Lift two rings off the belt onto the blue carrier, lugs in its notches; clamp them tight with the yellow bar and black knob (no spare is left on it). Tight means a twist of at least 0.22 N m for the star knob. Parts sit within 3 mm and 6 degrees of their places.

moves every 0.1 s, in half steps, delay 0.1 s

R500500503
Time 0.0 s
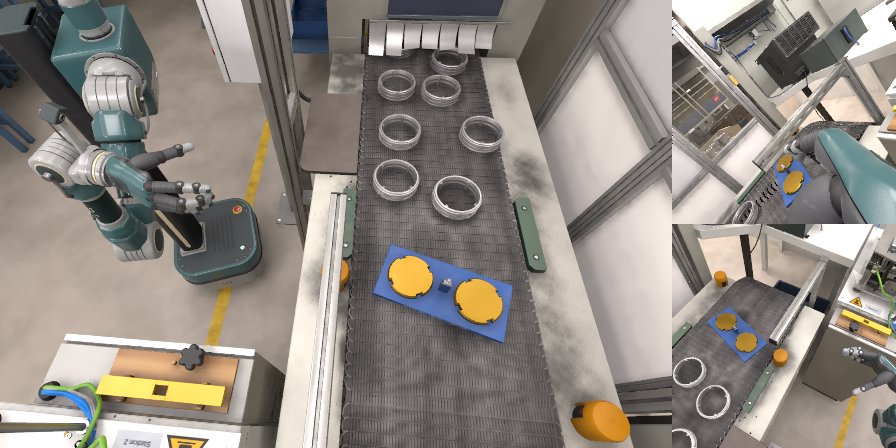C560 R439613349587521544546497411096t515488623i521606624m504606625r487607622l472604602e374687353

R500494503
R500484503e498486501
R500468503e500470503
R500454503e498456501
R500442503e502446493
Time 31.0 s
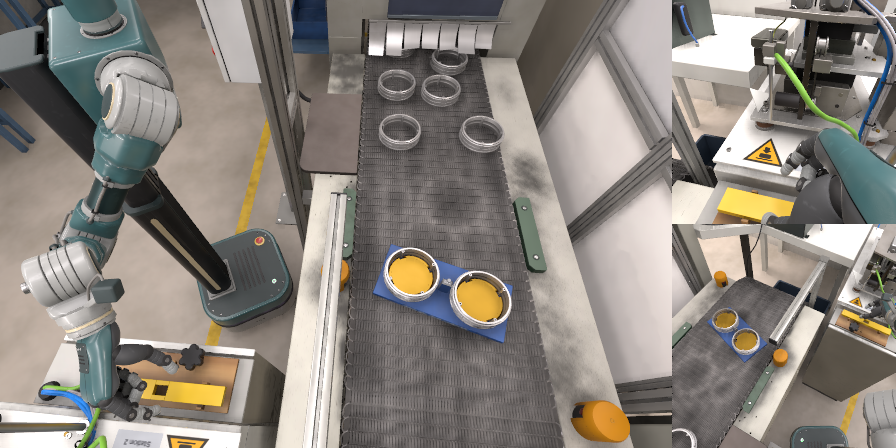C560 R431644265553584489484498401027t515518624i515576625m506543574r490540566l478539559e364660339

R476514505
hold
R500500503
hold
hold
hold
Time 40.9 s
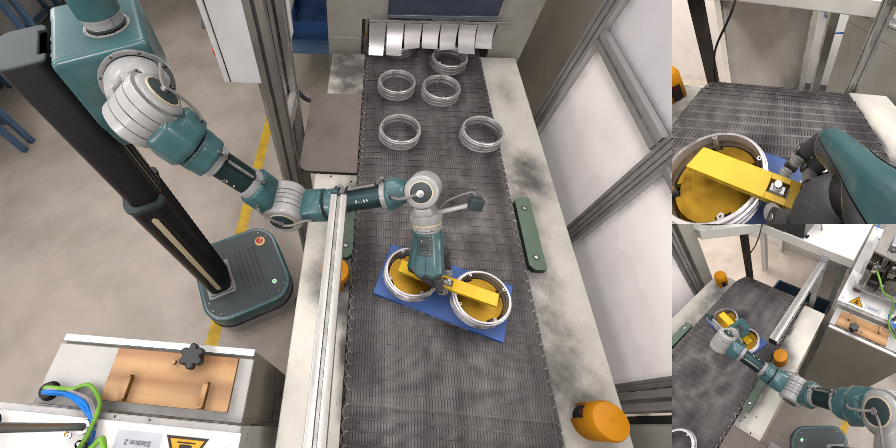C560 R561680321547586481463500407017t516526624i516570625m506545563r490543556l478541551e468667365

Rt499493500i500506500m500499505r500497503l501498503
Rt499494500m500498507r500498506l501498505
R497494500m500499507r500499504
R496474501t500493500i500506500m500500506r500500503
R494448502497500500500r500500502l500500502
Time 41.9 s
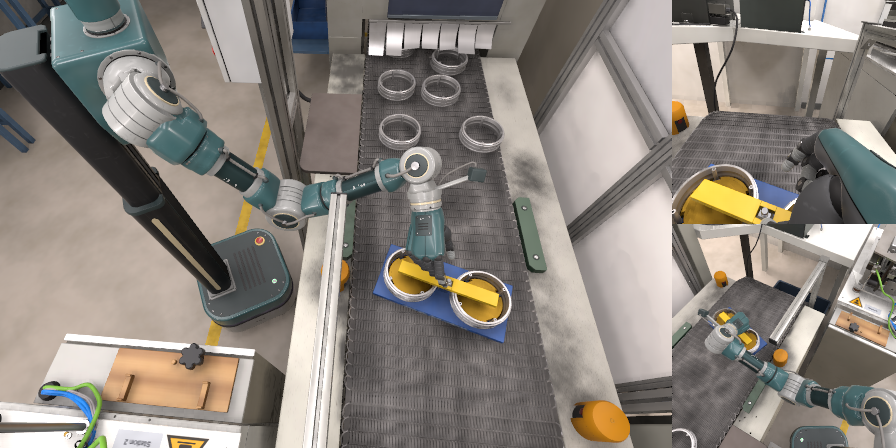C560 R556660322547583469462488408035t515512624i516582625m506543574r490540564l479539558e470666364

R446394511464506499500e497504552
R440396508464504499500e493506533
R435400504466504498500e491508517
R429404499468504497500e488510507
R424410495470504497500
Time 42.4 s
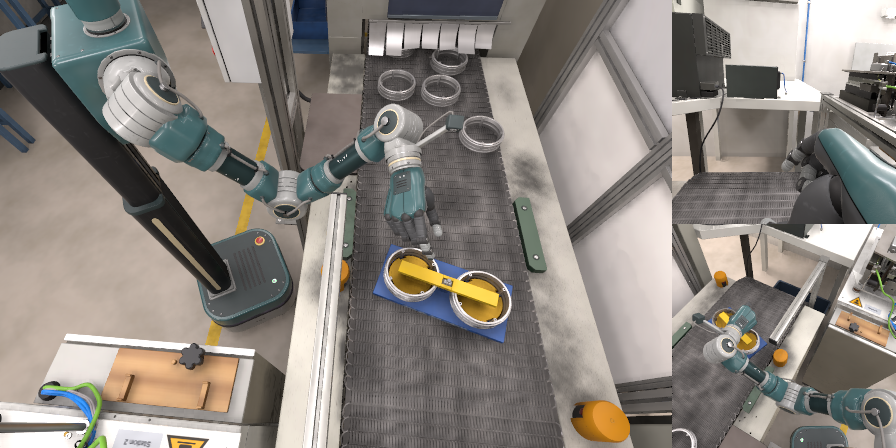C560 R542634324546570445458462418036t515512624i516582625m506543574r490540566l478539559e469667372

R416416491476502498500
R408424485482502499500
R403436476487502500500e483512488
R398450465491504502500e485512504
R398464455498506504500e490508497
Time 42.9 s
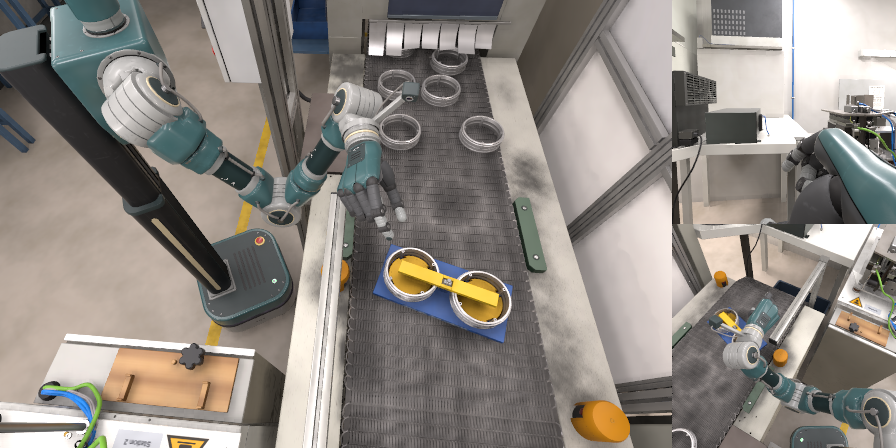C560 R521613320545557432457447427036t515512624i516582625m506543574r490540566l478539559e465670369

R399474444503510508500
R405486432510516513500
R409496424514522515500
R413510425521524517500e523482487
R413524428526522518500e527480502
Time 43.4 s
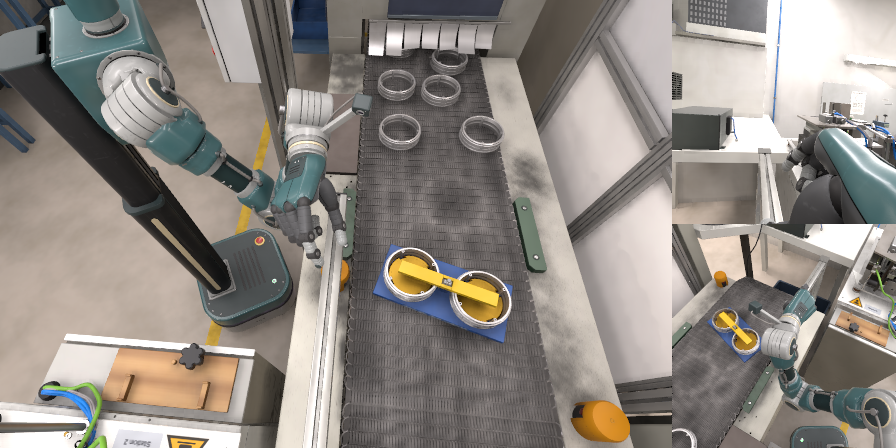C560 R496608305533564431454447429036t515512624i516582625m506543574r490540566l478539559e465669366

R411540437531518517500
R411548442534516515500e525480506
R408556449537514515500e530474510
R409560456538510514500e528476497
R408564462540506512500e520480480
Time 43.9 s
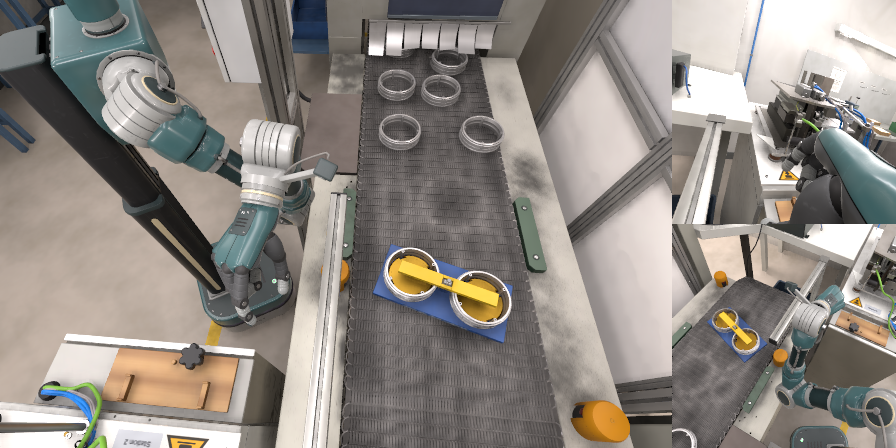C560 R473619289514584448449461423036t515512624i516582625m506543574r490540566l478539559e472664367

R408564465540504510500e531468484
R407568468540504510500e531466479
R410570471538502511500
R415564474536502511500
R423556478532500506500e520466460
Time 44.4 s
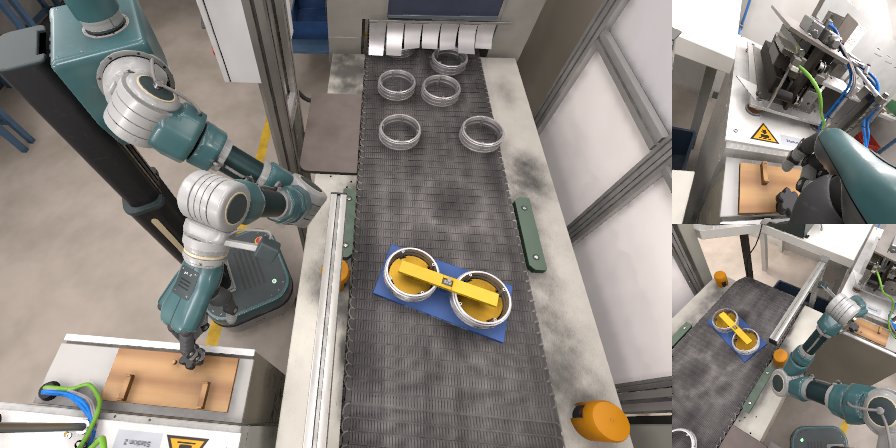C560 R450637282504598480449485416036t515512624i516582625m506543574r490540566l478539559e478657361

R441542485525500503500e523466470
R461530492518500504500e513478477
R478514497
R490504500
hold
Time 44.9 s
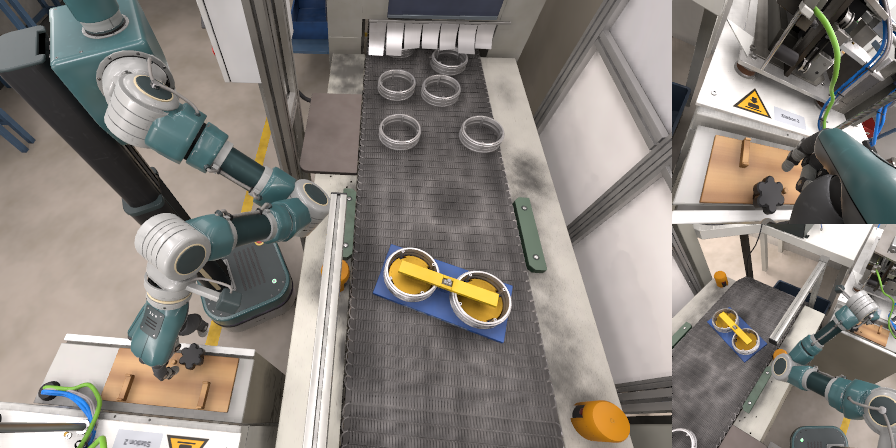C560 R437647279500600500449500414036t515512624i516582625m506543574r490540566l478539559e481652353

hold
hold
R494518499
R490534497500502500500
R492540499
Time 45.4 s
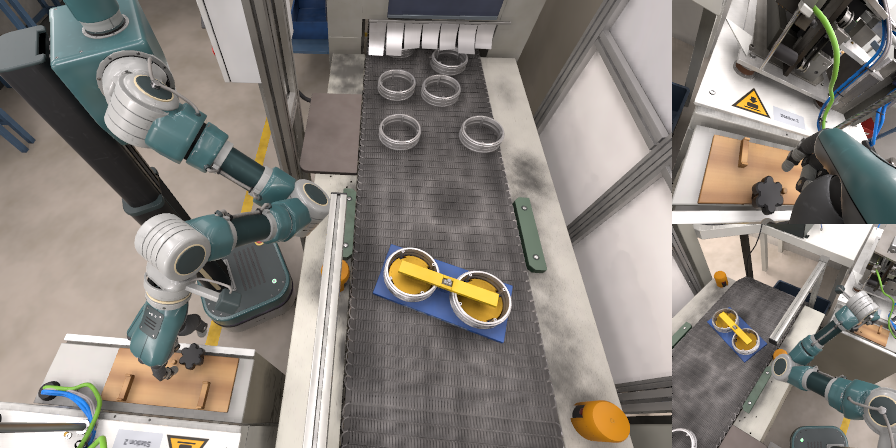C560 R436648279500600500449500414036t515512624i516582625m506543574r490540566l478539559e481652354

R494532499
R498520501
hold
hold
Rt500503500i500497500
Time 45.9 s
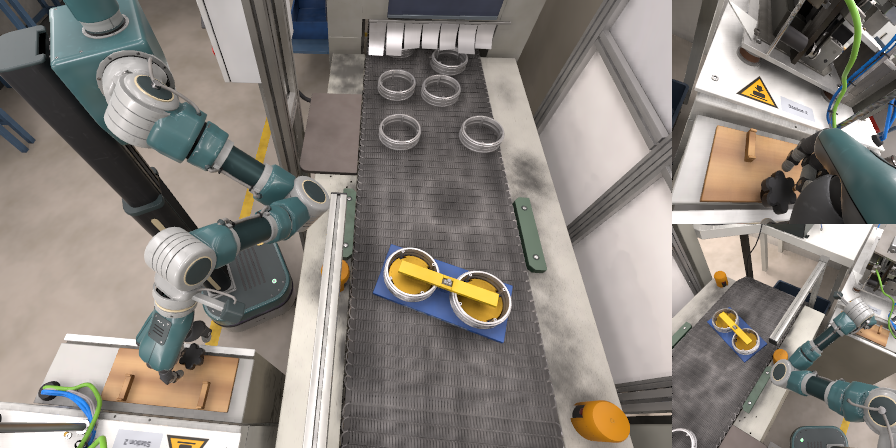C560 R436655278500600500448500415036t515512624i516582625m506543574r490540566l478539559e480655358

Rt500509500i500492500
Rt499512500i499488500
Rt499511500i499488500
Rt500509500i500490500
Rt500498500i500499500
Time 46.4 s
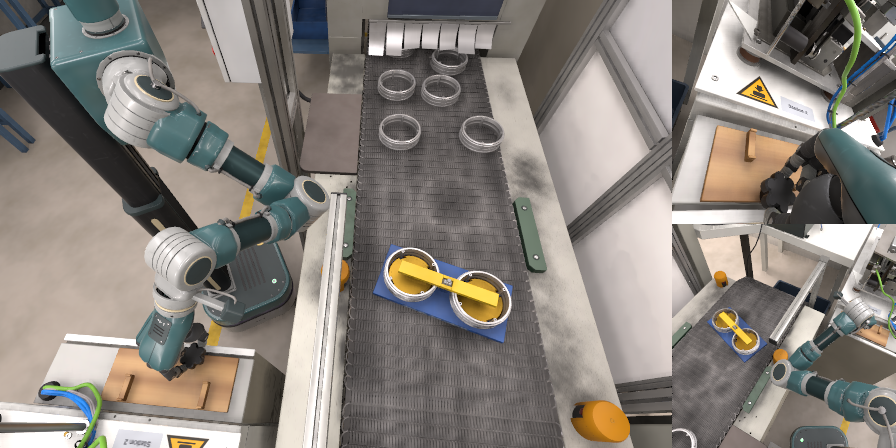C560 R436655278500600500448500415019t515523624i515571626m506543574r490540566l478539559e480655358

Rt501503499i501494498m500500499r500500499
Rt501509498i502489497m500500497r500500497l501500497
Rt501513497i502487497
Rt501513497m500500497r500500497
Rt501514497i501487497m500500497r500500497l501500498
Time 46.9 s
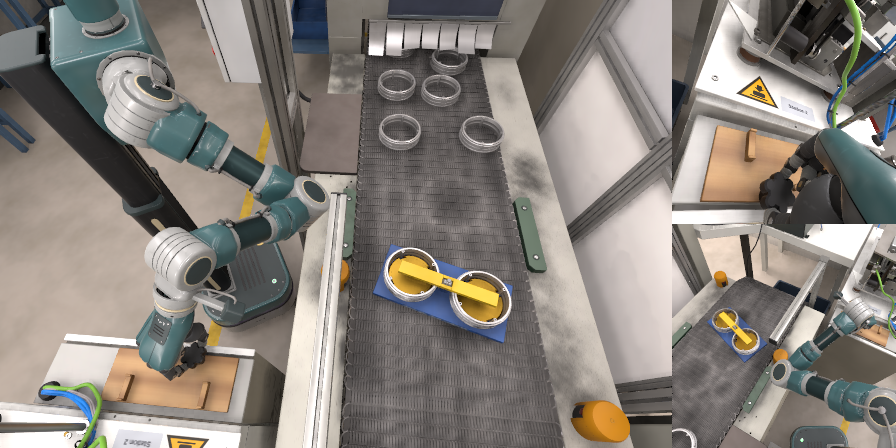C560 R436655278500600500448500415018t515523624i516569625m506543571r490540563l479539557e480655358

Rm500500497r500500497l501501498
Rm500500497r500500497l500500498
Rm500500497r500500497l500500498
R496486501
R496464501m500500497r500501498l500501498
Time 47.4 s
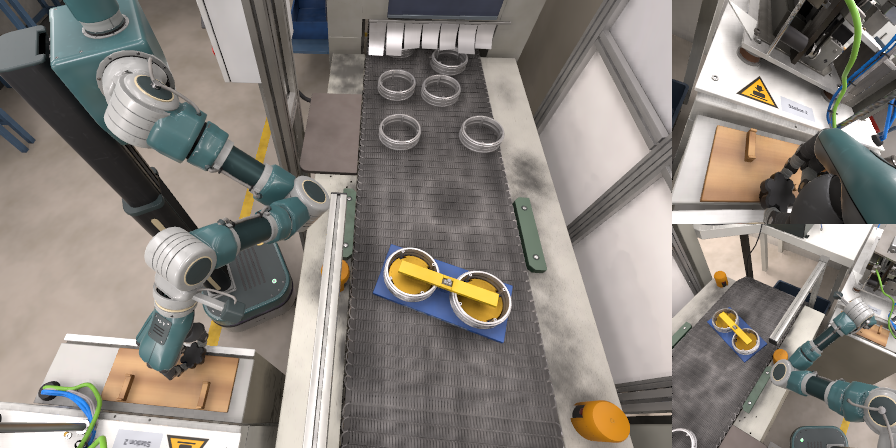C560 R436655278500600500448500415018t515523624i515569625m506544566r491540559l479539554e480655358

R513444510494498502500
R542434526484492509500e498510527
R568432543474486515500m500501498r499501499l500501499e486528561
R579430551469484516500e482534572
R583432553469484516500e479530569
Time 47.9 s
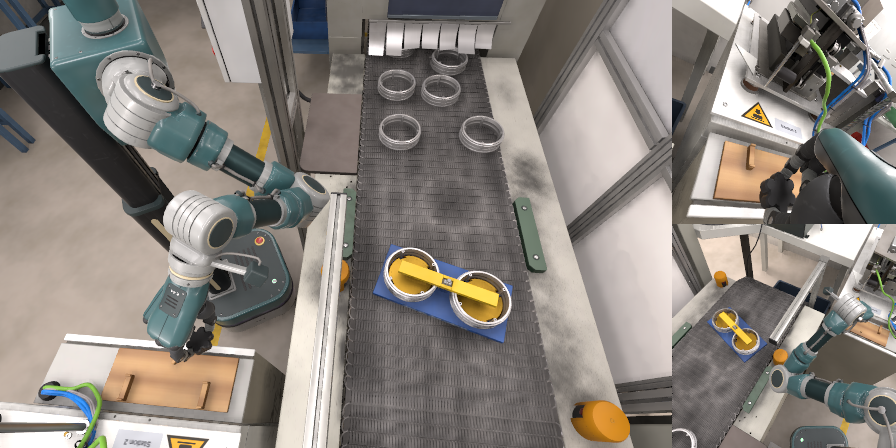C560 R445641284493599487454485412019t515523624i515569625m506544563r490541557l479541552e480655362

R583434550468484517500m500501500r500501499l500501499
R583436550467484515500
R583438550468482514500
R582438551468482514500e472526509
R582438551467482513500e468530481
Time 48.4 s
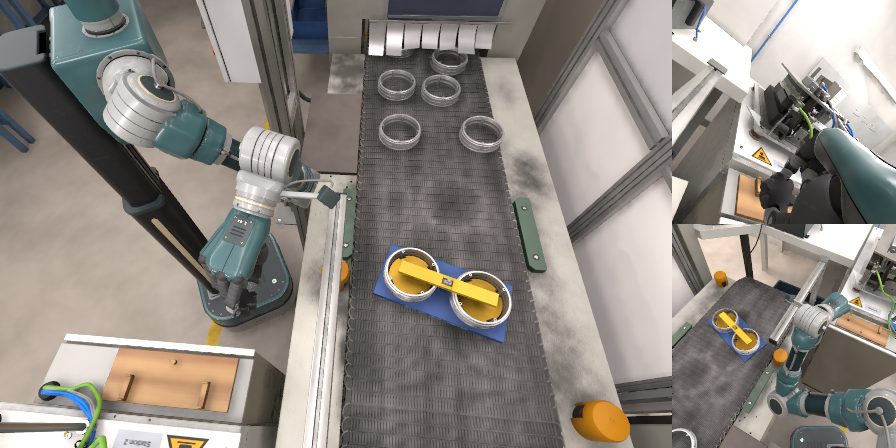C560 R467624295483589458471455415019t515523624i515569625m506545563r490542556l478542551e474662377

R580442549467482513500e471528462
R582444548468480511500e481518459
R585452549470478510500e488510471
R591462546472476509500e494506489
R599480538480476510500e503500500
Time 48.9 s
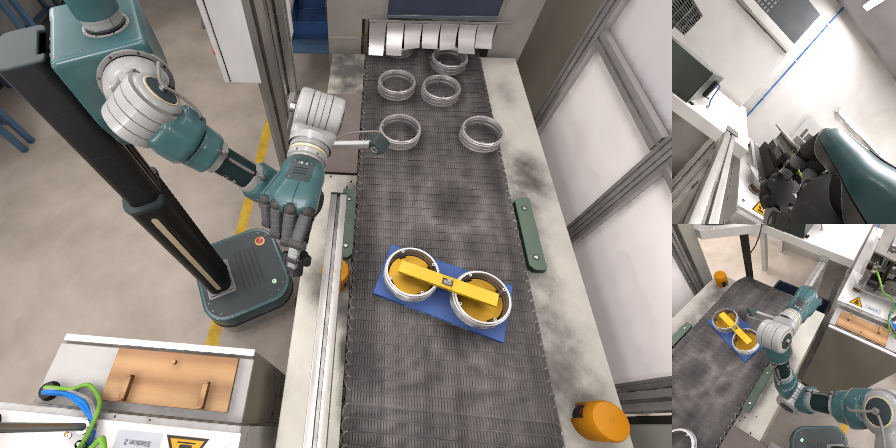C560 R489609306484572432491431429019t515523624i515569625m506545563r490542556l478542551e468667371

R607500524494478515500
R610518512509484521500
R609530505519488525500
R606540504527490525500
R599550505531490521500
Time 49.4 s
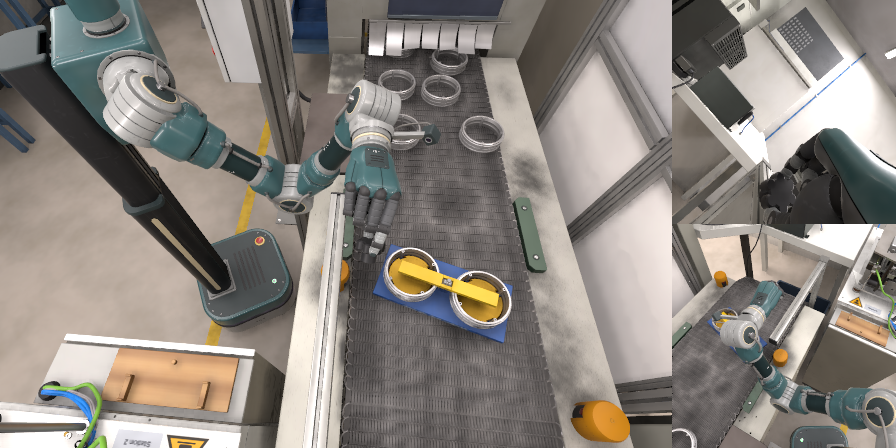C560 R516612311482571432513433427019t515523624i515569625m506545563r490542556l478542551e474663374

R592560508535490516500
R584568509538490511500
R578576511539490505500
R573582513540490500500
R567586515539490495500
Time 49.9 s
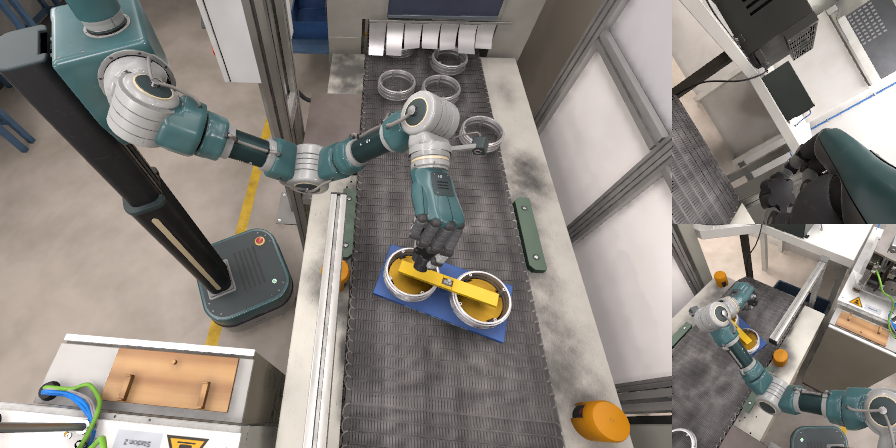C560 R539629313477586454526460412019t515523624i515569625m506545563r490542556l478542551e483652380

R561588517540490490500
R555592519539490485500
R550594520538492484500t499514497r500501500
R543590517535492483500
R536582518529494483500
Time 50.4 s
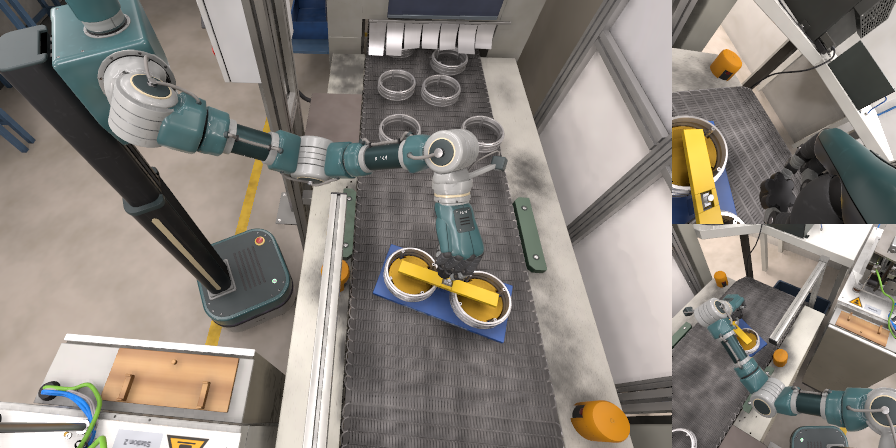C560 R555653318489598484531488406019t514523624i515569625m506545563r490542556l478542551e486647383

R525566513523494485500
R518548511517496487500
R509528506511498492500t502513497
hold
hold
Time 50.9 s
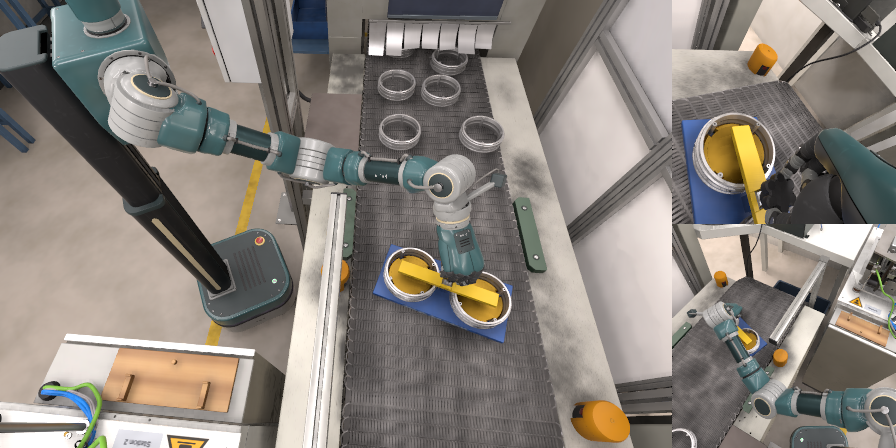C560 R562667321499600500534500406019t514523624i515569625m506545563r490543556l478542551e485649383

hold
R496506498
R495514494
R495516494
R498512497
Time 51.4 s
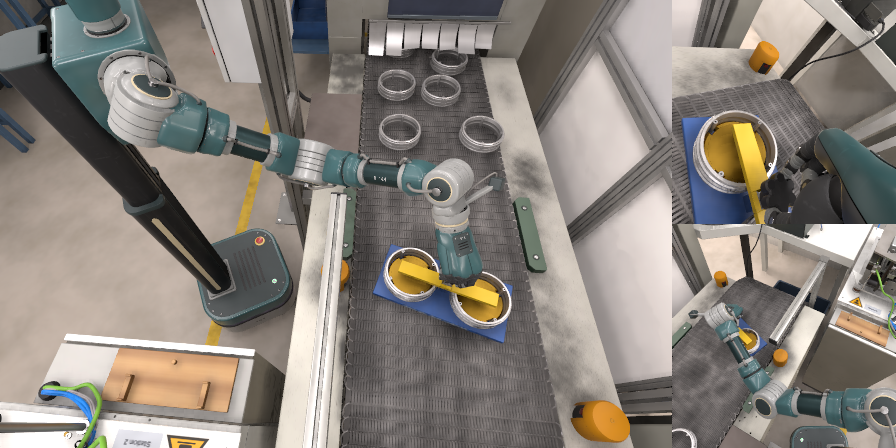C560 R562669320500600500534500406019t514523624i515569625m506545563r490543556l478542551e484650383

R497510500
R496508501
hold
hold
R497500500499516498500
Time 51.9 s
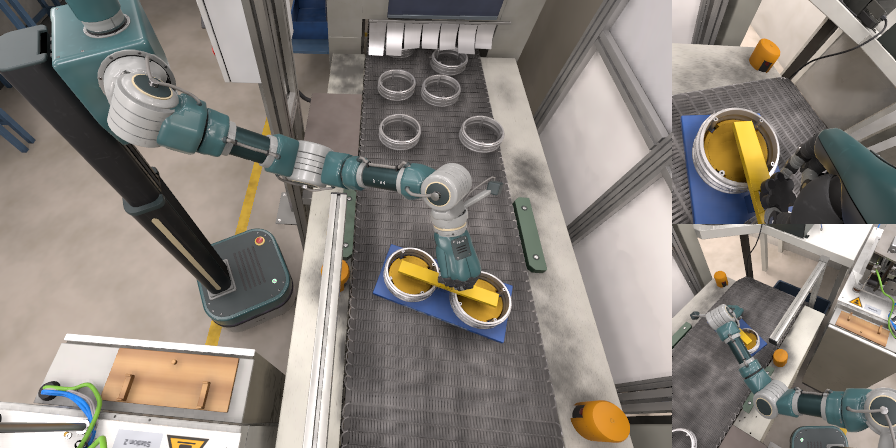C560 R562671320500600500534500406019t514523624i515569625m506545563r490543556l478542551e483651382

R496500501499530498500
R496500501500538500500
R496500501500538500500
R496500501500540500500
R496500501500540500500
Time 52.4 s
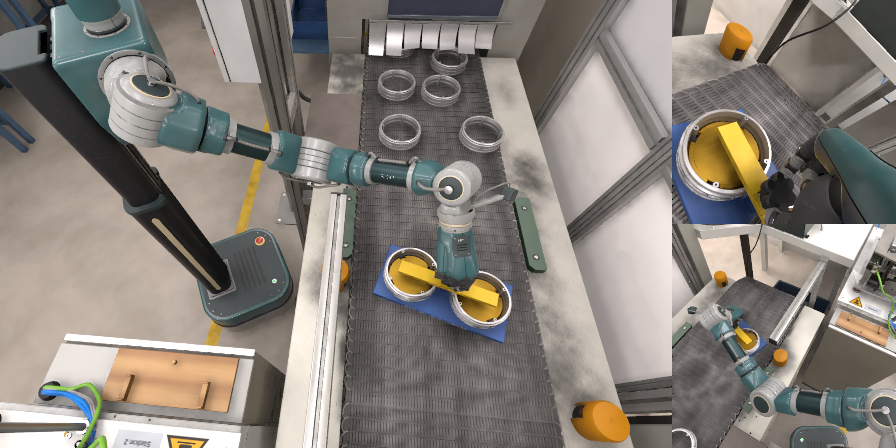C560 R562671320501600500508499400019t514523624i515569625m506545563r490543556l478542551e486647382

R496500501500540500500
R496500501500538500500t501510498i501490498
R496500501498538501500t501503500i501497500
R496500501498536501500t500499500i500501500
R496498501500524500500t500499500i500501500
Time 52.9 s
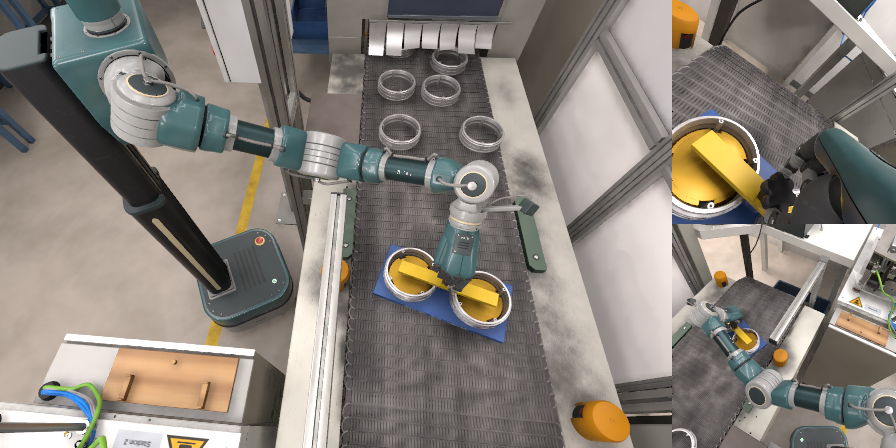C560 R561671320500600499474499403020t514523624i515569625m506545563r490543556l478542551e491640379

Rt500498500i500502500
R496498501t501498500i500502500
Rt501495500i500507500m500499502r500499501l500499501
Rt501491500i500510500m500499505r500498504
Rt501493500i500508500m500500506l501498505
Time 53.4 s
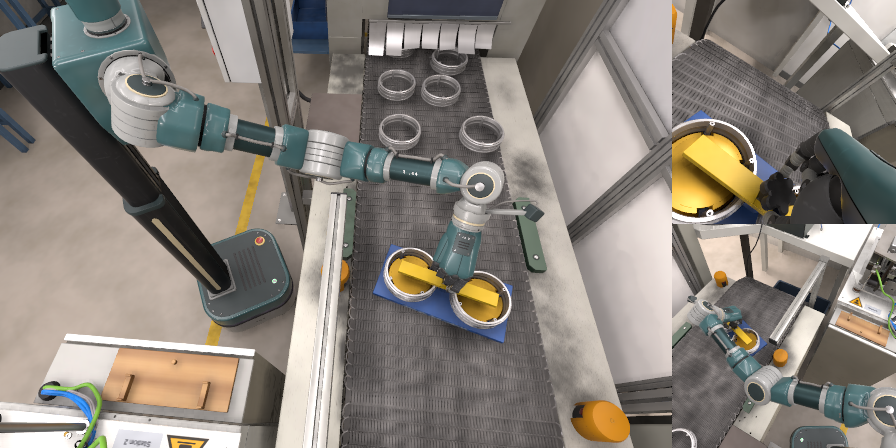C560 R561671320500600499467500406027t515518624i515575625m506545564r490542557l478541551e492637377

Rt500497500m500500506r500499507l500499504
R498498507m500500505l501499506
R501498524500494500500m500499505r500500504
R500498540500490500500r500500502l501499503
R489498538500488500500
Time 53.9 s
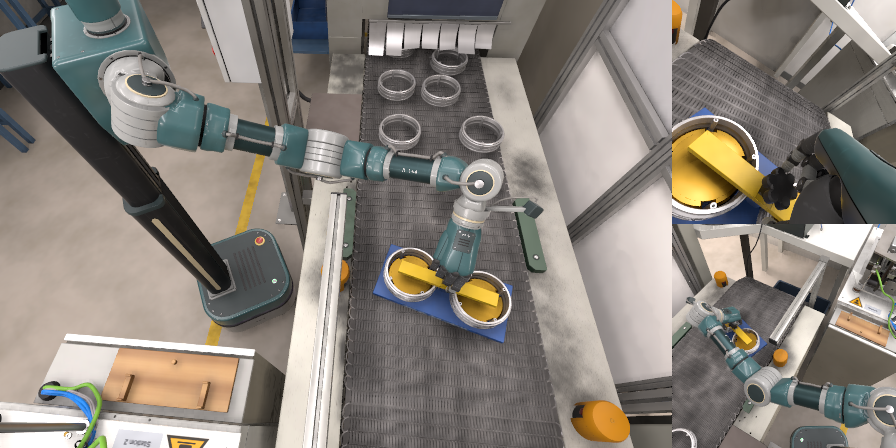C560 R562672322500600500470500405035t515513624i515582625m506544573r490541565l479539558e492637378

R477498530500488500500i500496500r500500501l500500501
R476498528500488500500i500492500
R481498532500488500500i500490500
R491500534500488500500i500489500
R504500535500488500500i501489500
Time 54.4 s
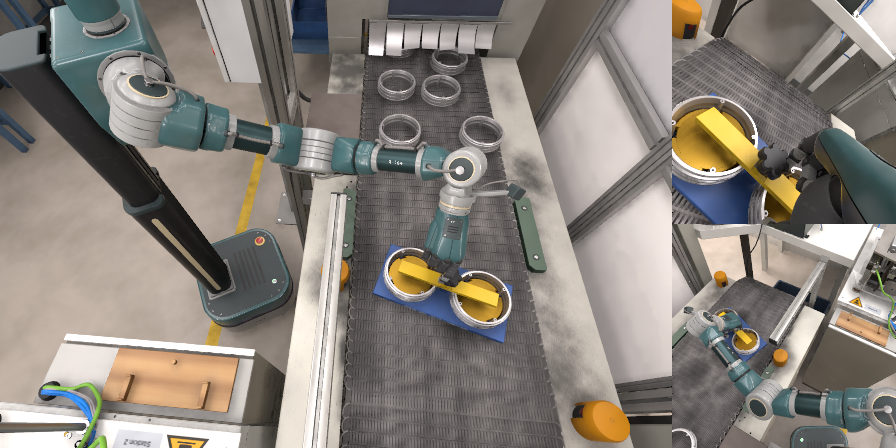C560 R558671329500600499479499402037t515513624i514586625m506544574r490541566l479539559e487644386

R513500527501488502500i502490500
R520500520501488502500i502493500
R523498510i502497500
R526498501
R524498492i501502500
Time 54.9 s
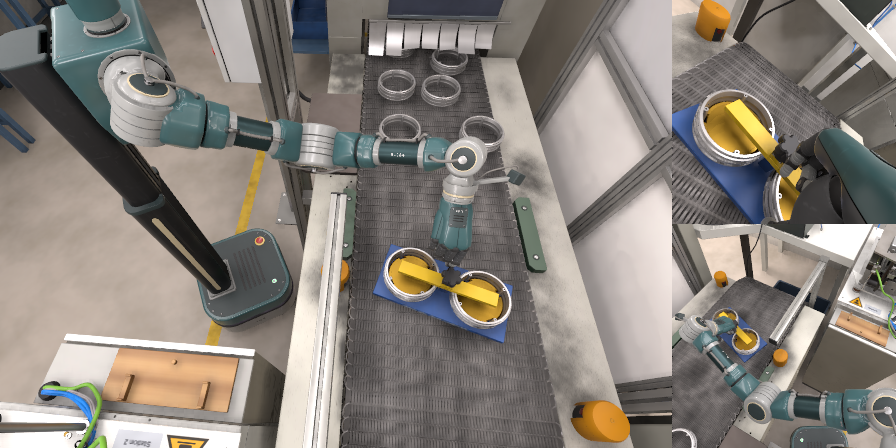C560 R563672335499600500487500401031t515513624i516574625m506544574r490541566l479539559e488643388

R520498487i499505500
R515496481500500497500i499505500
R508498474i499505500
R499498468i499506500
R489498468i499507500
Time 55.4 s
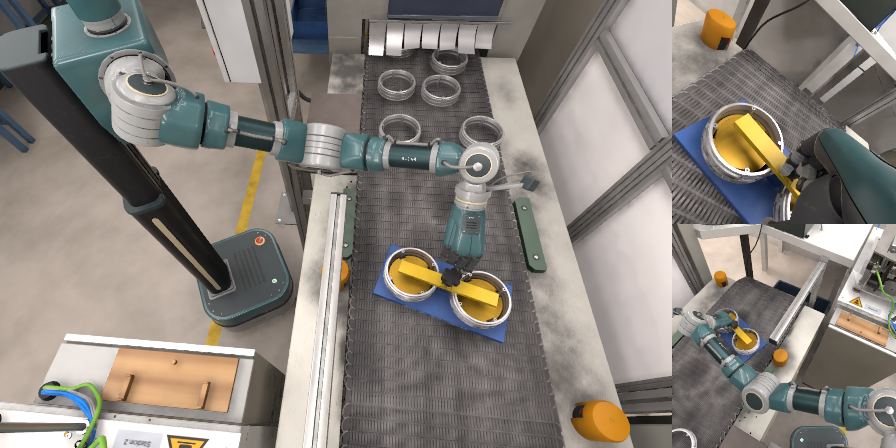C560 R568672330500600500487500401032t515513624i515576625m506544574r490541566l479539559e491638383

R477498473500500500500i499508500
R467498477i498510500
R459500486i497512500
R453500491i496513500
R450498503i495508500
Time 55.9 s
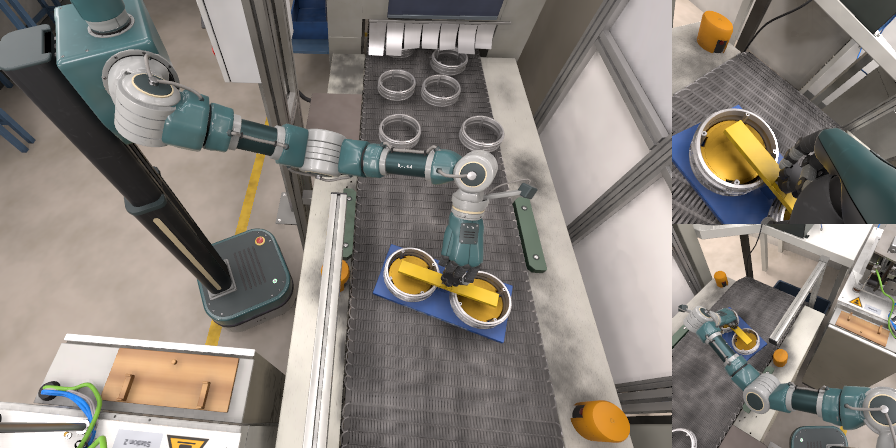C560 R565672325501600500489500401036t515513624i518585625m506544574r490541566l479539559e490641382

R463498518i496499500
R478502527i497496500
R488502530i498493500
R495500529i500493500
R502498529i501492500
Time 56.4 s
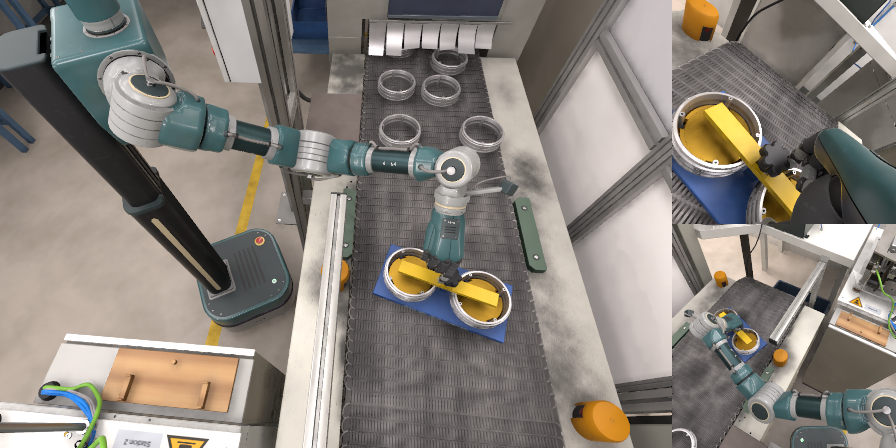C560 R557672330500600500487500401038t515513624i512588625m506544574r490541566l479539559e485646387

R513498527i502492500
R523498523i502491500
R527498512i502493500
R527498502i502496500
R528498494i502499501
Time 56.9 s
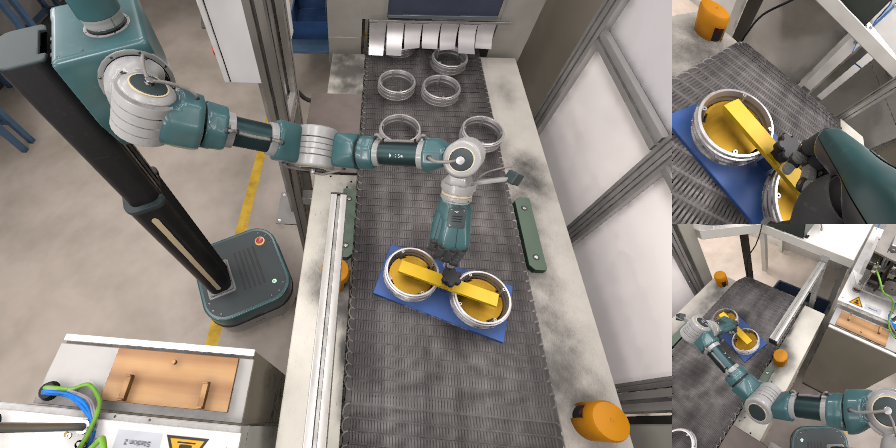C560 R562672335500600500487500401032t515513624i514577625m506544574r490541566l479539559e487644388

R523498487
R517498479i501503501
R511498474i500505500
R501498472i500505500
R491498472
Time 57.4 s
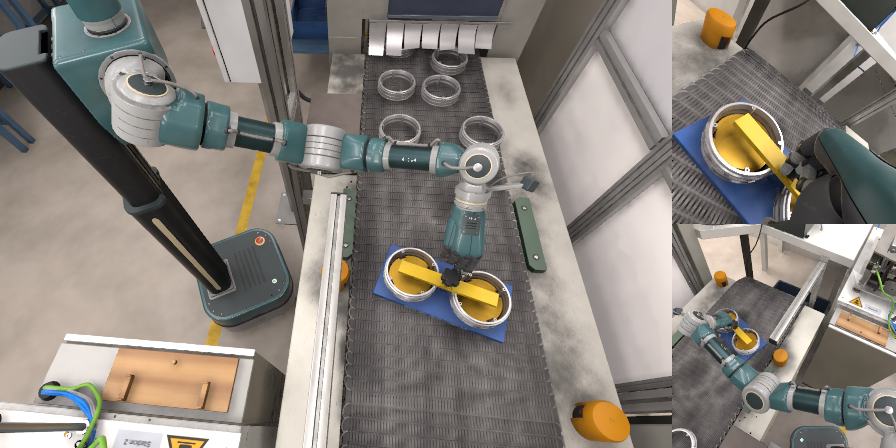C560 R568672330500600500487500401032t515513624i516577626m506544574r490541566l479539559e491638383

R479498473i499506500
R470498477i498508500
R462500483i497510500
R456500491i497512500
R450500500i495510499e486518515
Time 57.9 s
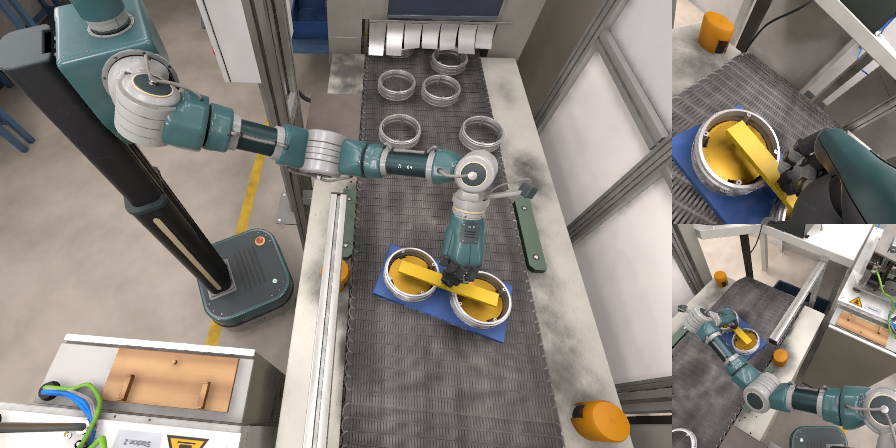C560 R565672326501600500489500401035t515513624i519582626m506544574r490541566l479539559e490641382

R459498516i496501499
R474500525i496497499
R485502529i497494500
R494500532i499491500
R503500533i501491501
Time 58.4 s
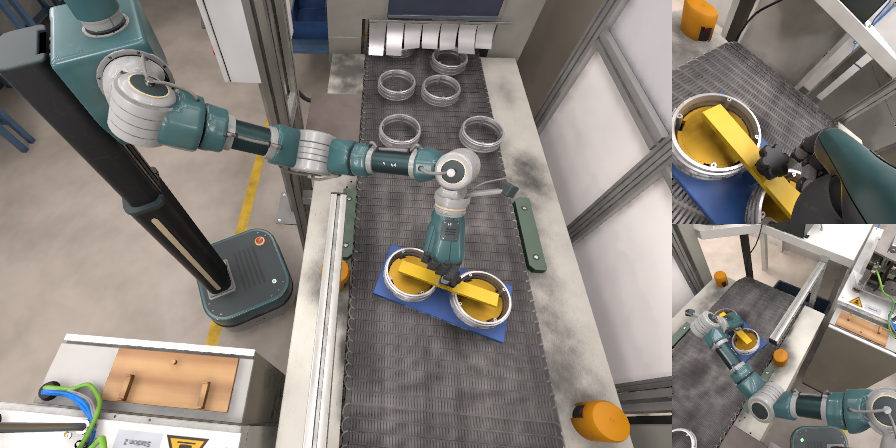C560 R557672329500600500487500401038t515513624i512588625m506544574r490541566l479539559e485646387

R510498530i501492500
R520498523i502492500
R527498515i502493500
R528498507
R526498498i502498501
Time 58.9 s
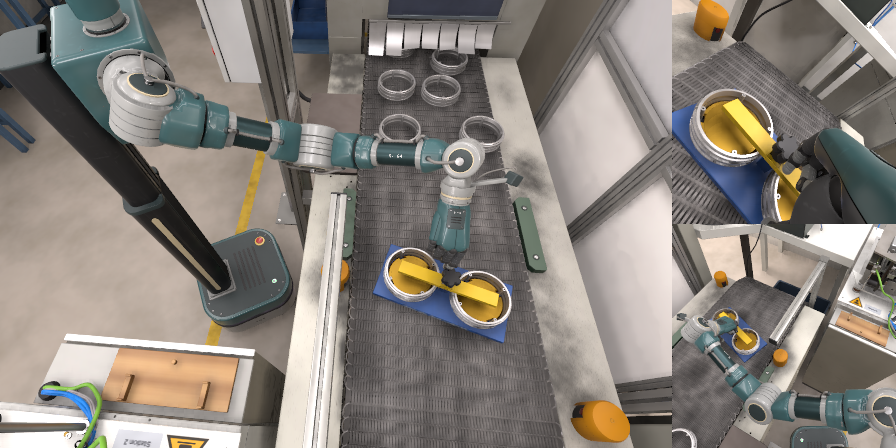C560 R562672335500600500487500401032t515513624i514577625m506544574r490541566l479539559e487643389

R523498490i501501501
R518498481i501503500
R512498476i500505500
R504498472i500506500
R494498472
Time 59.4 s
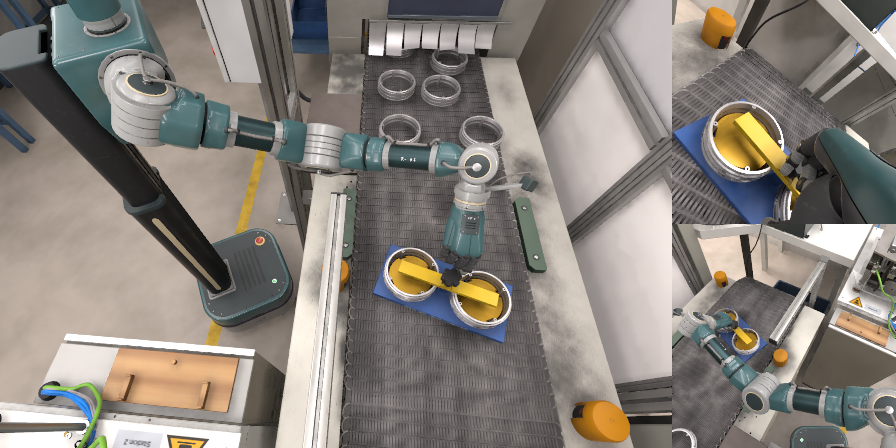C560 R568672331500600500487500401032t515513624i516576625m506544574r490541566l479539559e491638383

R484498472i499506500
R473498475i499507500
R465498481i497510500
R456500488i497511500
R453500501i496508500
